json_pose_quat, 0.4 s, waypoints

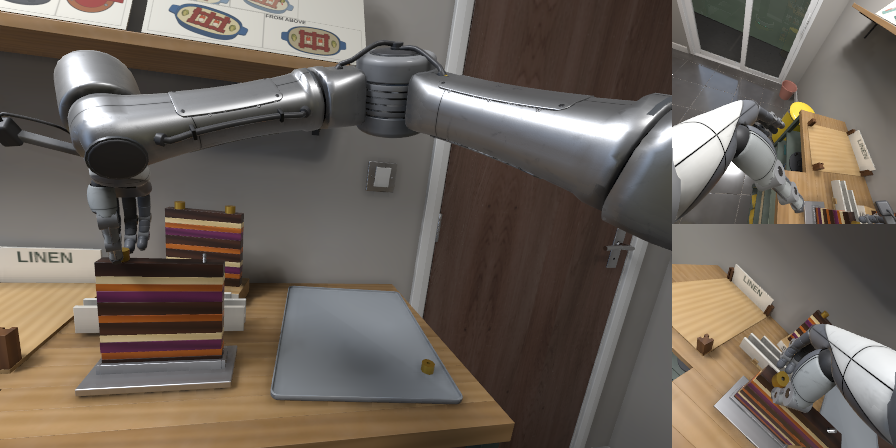R 742 -26 217, 0 -1 -100, 92 -39 0, 31, tips 15 27 134, 25 75 135, 6 75 135, -11 75 132. L 574 228 371, 64 -49 -59, -36 -87 33, 104, tips 9 10 133, 25 -112 135, 7 -113 135, -11 -113 131. Base. Camera 195 89 386, 66 -72 -21, -72 -69 9
{"right": {"position": [0.742, -0.026, 0.217], "rotation": [0.003, 0.835, 0.550, -0.004], "gripper": 0.031, "thumb": [0.015, 0.027, 0.134], "index": [0.025, 0.075, 0.135], "middle": [0.006, 0.075, 0.135], "ring": [-0.011, 0.075, 0.132]}, "left": {"position": [0.574, 0.228, 0.371], "rotation": [0.233, 0.885, -0.101, 0.390], "gripper": 0.104, "thumb": [0.009, 0.010, 0.133], "index": [0.025, -0.112, 0.135], "middle": [0.007, -0.113, 0.135], "ring": [-0.011, -0.113, 0.131]}, "base": [0.000, 0.000, 0.000]}

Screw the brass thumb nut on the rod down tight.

{"right": {"position": [0.741, -0.026, 0.217], "rotation": [-0.004, 0.511, 0.860, -0.003], "index": [0.025, 0.074, 0.135], "middle": [0.006, 0.074, 0.135]}, "left": {"position": [0.575, 0.230, 0.370]}}
